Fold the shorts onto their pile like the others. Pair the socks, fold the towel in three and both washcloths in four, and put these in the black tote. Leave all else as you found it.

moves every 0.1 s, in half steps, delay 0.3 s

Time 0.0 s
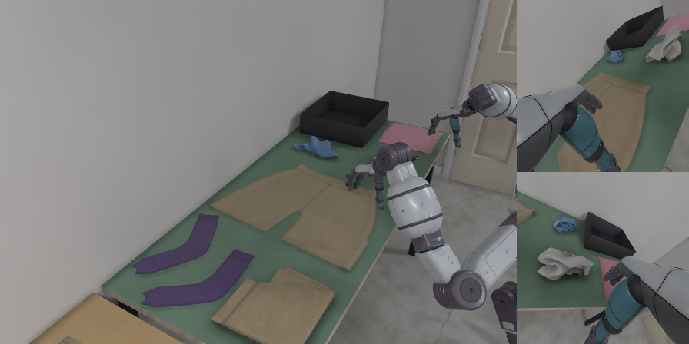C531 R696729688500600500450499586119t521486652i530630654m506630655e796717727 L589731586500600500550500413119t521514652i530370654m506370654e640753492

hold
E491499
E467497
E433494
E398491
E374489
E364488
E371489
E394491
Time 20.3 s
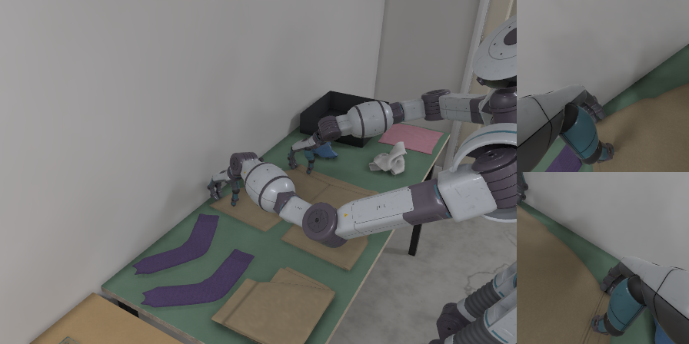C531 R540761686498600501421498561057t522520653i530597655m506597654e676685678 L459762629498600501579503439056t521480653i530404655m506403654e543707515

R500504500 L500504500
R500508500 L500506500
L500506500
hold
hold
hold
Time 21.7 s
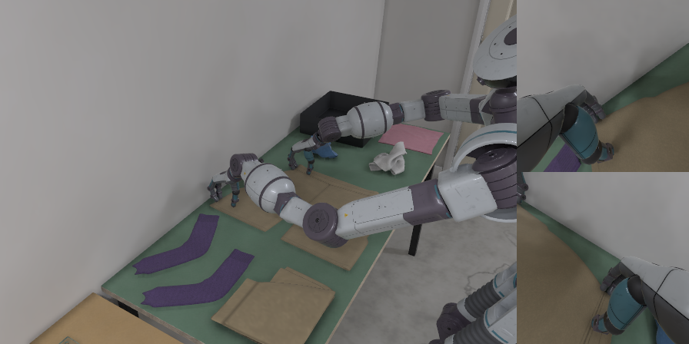C531 R540762686498600501421498561056t521520654i530597655m506597654e676685678 L460763628498600502579503439056t521480653i530404655m506403654e543707515

L498508502
hold
hold
Rt500501500i500498500m500498500 L500504500t500498500i500502500m500502500
Rt500505500i500495500m500495500 L500506500t500495500i500505500m500505500
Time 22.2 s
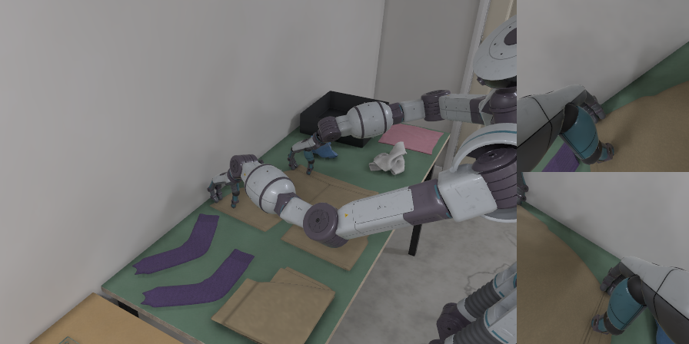C531 R541762686499600501421498561056t521520654i530597655m506597654e676685678 L459764629498600502579503439056t521480653i530404655m506403654e543707515

Ri500495500 Li500505500
Ri500495500m500495500 Li500505500m500505500
R498504502t500505500i500495500m500495500 Lt500496500i500505500m500505500
R498504502i500495500m500495500 Lt500496500i500505500m500505500
Rt500505500i500494500m500495500 Li500505500m500505500
Rt500506500i500494500m500495500 Lt500495500i500506500m500505500
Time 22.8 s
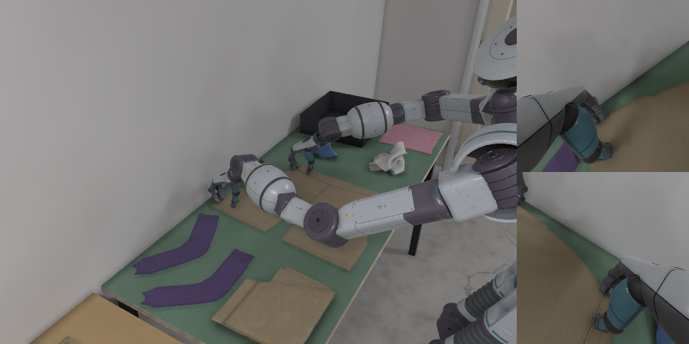C531 R541762686499600501421498561049t522523654i530592655m506592654e676685678 L460764628498600501579502439049t521478653i530409655m506408654e543707515

Rt500506499i500494500m500495500 Lt500495500i500506500m500505500
Rt500507499i500494500m500495500 Lt500494500i500506500m500505500
Rt500507499i500494500m500495500 Lt500494500i500506500m500505500
Ri500494500m500495500 Lt500494500i500506500m500505500
Rt500505500i500493500m500495500 Lt500493500i500506500m500505500
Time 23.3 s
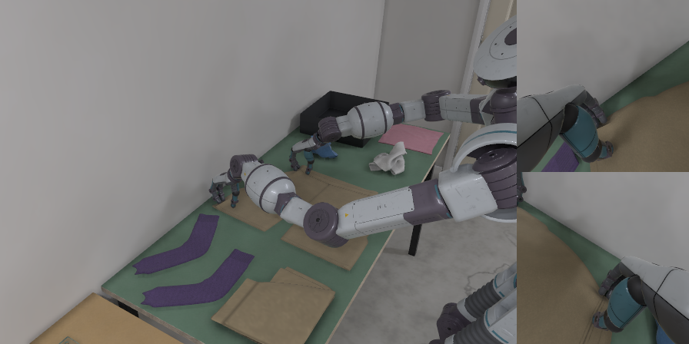C531 R541762686498600501421498561038t522526654i530584655m506585654e676685678 L460764628498600501579502439040t521476653i530417655m506416655e543707515

Rt500505500i500493500m500495500 Lt500493500i500506500m500505500
Rt499505500i500493499m500495500 Lt500492500i500506500m500505500
Rt499506500i500492499m500495500 Lt500492500i500507500m500505500
Rt499506500i500493500m500495500 Lt500492499i500507499m500505500
Rt500507500i500494500m500495500 Lt499491499i500507499m500505500
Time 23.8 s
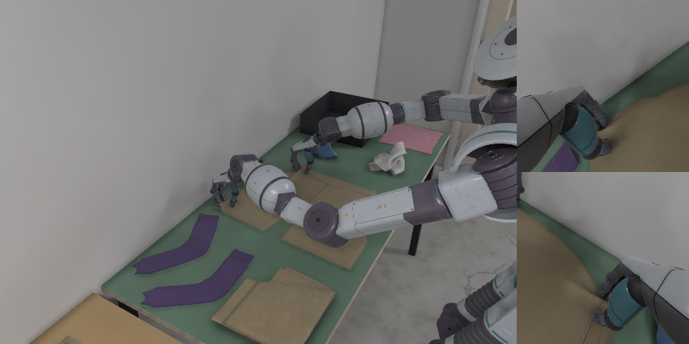C531 R541762686498600501421498561025t522532653i530575655m506577655e676685678 L460764629498600501579502439026t522471654i530425655m506423655e543707515

Rt500507500i500493500m500495500 Lt499491499i500507499m500505500
Rt500508500i500492499m500495500 Lm500505500
Rt500508499m500495499 Lt499495499i500505499m500506499
Rt500509499m500494500 Lt499498499i500504499m500506499
Rt500504499m500495500 Lm500506499
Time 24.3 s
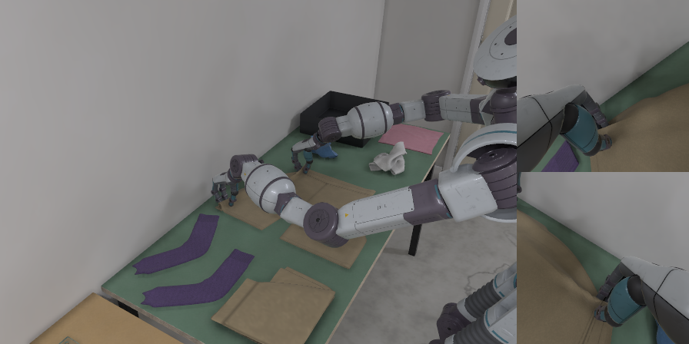C531 R541762686498600501421498561011t522538654i530567656m506570655e676685678 L460764629498600502579502439011t522464654i530434655m506431655e543707515

Ri500497499m500495500 Lt499495499i500501500m499500500
Rt500513497i499492497m500497498 Lt500482496i500508497m500503498
Rt502526492i499484494m500494496 Lt502469490i499517493m501507496
Rt504539485i498476489m501490494 Lt503461484i498523488m501511494
Rt504541482i498473487m501488493 Lt503463484i498524488m501510495
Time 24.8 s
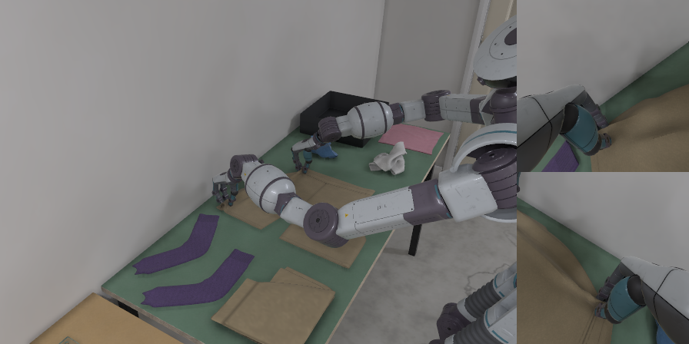C531 R540762686498600501421498561004t522540655i530564655m506564656e676685678 L460764629498600502579503439005t522463654i530438655m506437654e543707515

hold
hold
Lt503464484i498525488m501508496
hold
E495501
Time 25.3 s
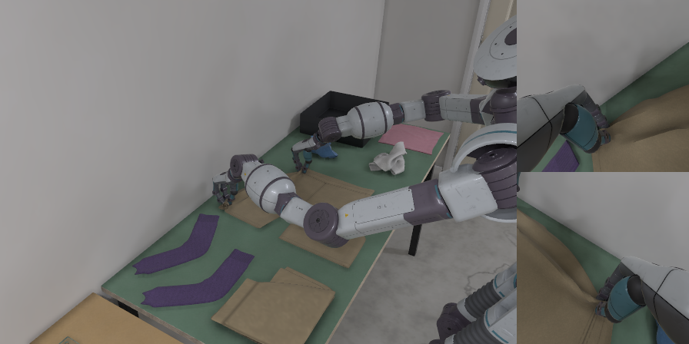C531 R541762686498600501421498561000t522543654i530563655m506563654e676685678 L460764629498600502579503439000t523457653i530438655m506441652e543707515

Lt503463484 E474505
Rm501488494 Li498525488 E442511
E409518
E389522
Lm499509496 E388523
E409518
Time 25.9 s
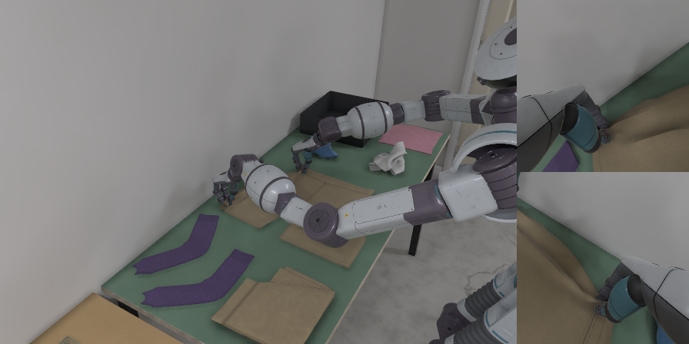C531 R541762686498600501421498561000t522543654i530563655m506563654e676685678 L460764629498600502579503439000t523457653i530438655m508441652e543707515

hold
Lt503462484
hold
hold
Lt503461484
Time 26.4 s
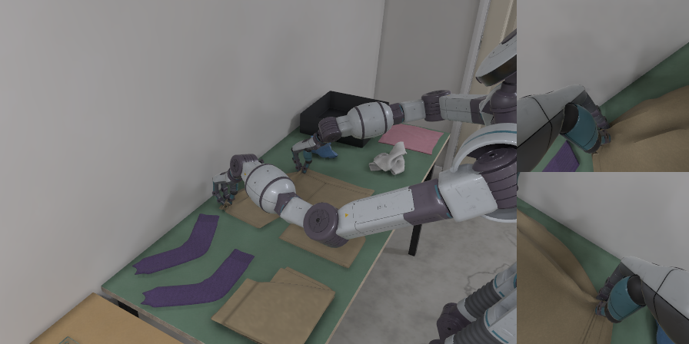C531 R541762686498600501421498561000t522543654i530563655m507563654e676685678 L460764629498600502579503439000t523457653i530439655m505444652e543707515

hold
Lm502507496
R499504503 L499508498t503461483
R499498503 L499500498
R501490502e503488505 L501488497
R503480501 L504472495
R506472498 L507456493
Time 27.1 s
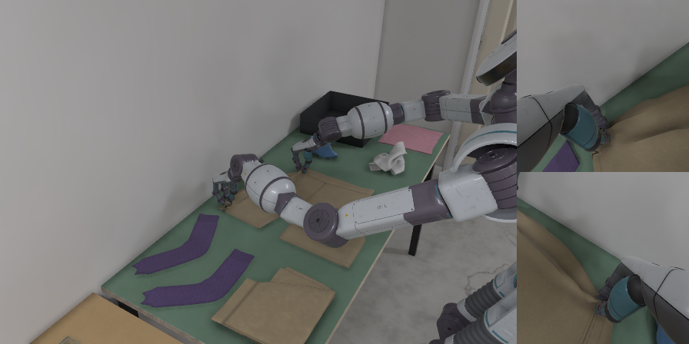C531 R541762686498600501421498561000t522543654i530563655m507563654e676685678 L460763629498600502579503439000t523456654i530438655m504444652e543707515

R507466496 L512448490e486490478
R508464495 L516446488499500498500e483488478
R510466494499500498500 L517448486
R510468494 L518448484498500497500
R511468491 L521450482
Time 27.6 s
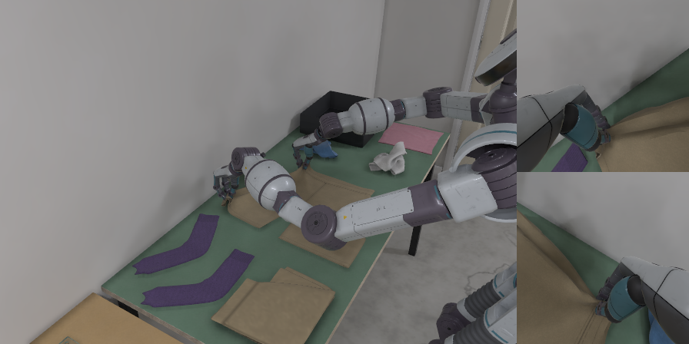C531 R542756685498600501421498561000t522543654i530563655m507563654e677683679 L462754627497600502579503439000t523456654i530438655m505444652e541707512

R511468488499500498500 L524450482
R514470489498500497500 L525456479498500497500
R512474490 L521460482
R510480494 L516470485
R507490493e505488504 L512482490
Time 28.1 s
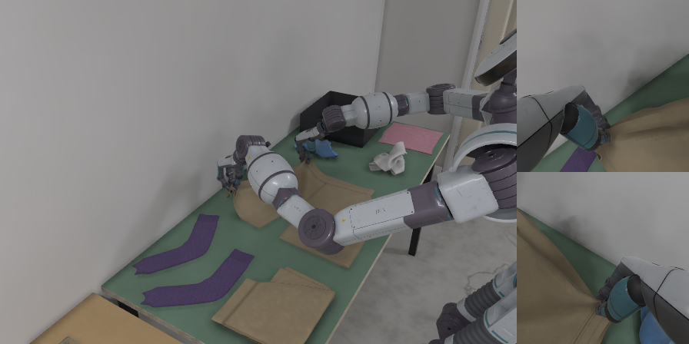C531 R544748683499600501421499561000t522543654i530563655m507563654e680679681 L467741623499600501579502439000t523456654i530438655m505444652e538706505

R505496497 L507492493
hold
hold
hold
hold
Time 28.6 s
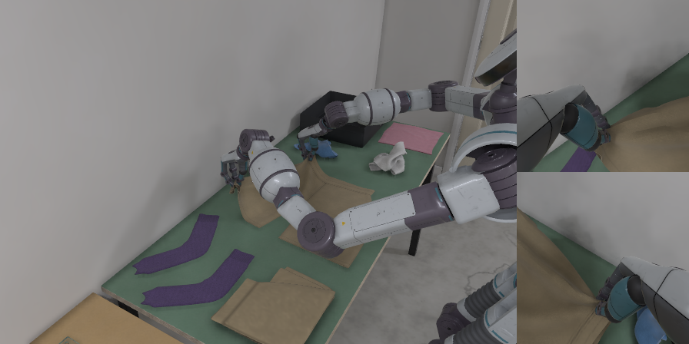C531 R546744682500600500421500561000t522543654i530563655m507563654e682677682 L470735620500600501579501439000t523456654i530438655m505444652e537705502

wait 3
R503496498 L507494496
R507494496501500502500 L513484491
R513488491502500503500 L522474483502500503500
R517486486502500503500 L530466476
R521482484502500503500 L537464469503500505500
R522482483503500505500 L542462469e495504456
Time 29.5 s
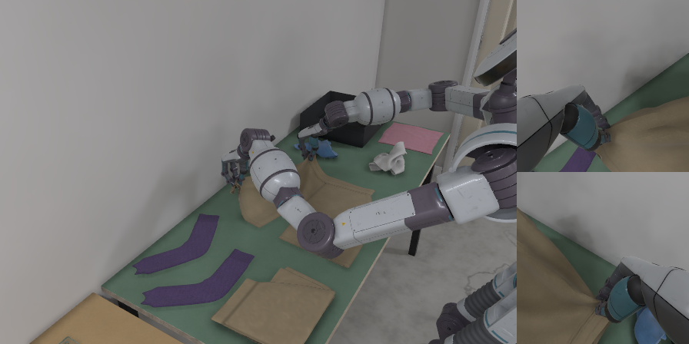C531 R547744681500600500421499561000t522543654i530563655m507563654e683676682 L471734620500600501579500439000t523456654i530438655m505444652e537706501

R524484482505500504500 L543466467502502503500
R527486483505500504500 L543466467502502503500
R526488481503500505500 L545472466503500505500
R526490481503500505500 L547478465503500505500
R526490481503500505500 L547480463503500505500
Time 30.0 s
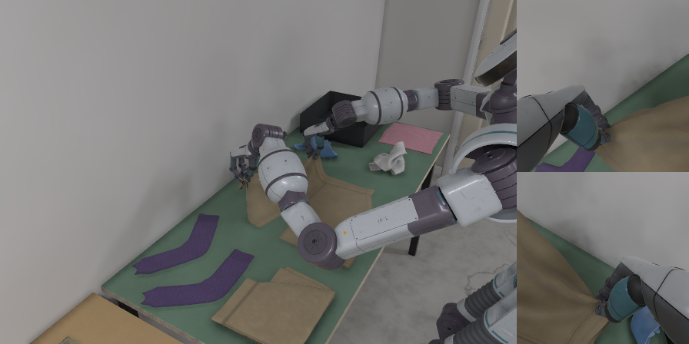C531 R552739678496600503421494561000t522543654i530563655m507563655e689675683 L480725613495600503579506439000t523456654i530438655m505444652e537707491

R528490480506500506500 L547482463503500505500
R529494479506500506500 L549486461506500506500
R531494478507500507500e532492501 L551486460506500506500
R529492479505500508500 L551488460504500507500
R529492479507500507500 L551490460504500507500e509508451
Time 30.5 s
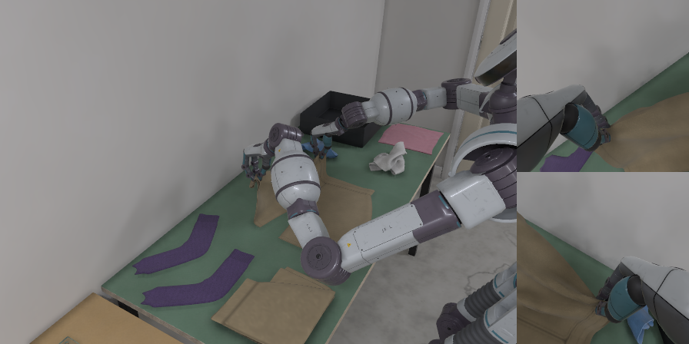C531 R558736673491599507422488561000t522543654i530563655m507563655e696675683 L491719604490599507578512439000t523456654i530438655m505444652e538711479

R529496479506500506500 L551496460504500507500
R528500480506500506500 L551498460504500507500
R526502481505500508500 L552502462504500507500
R526504481507500507500 L552508462505500508500
R527508483507500507500 L552514459505500508500
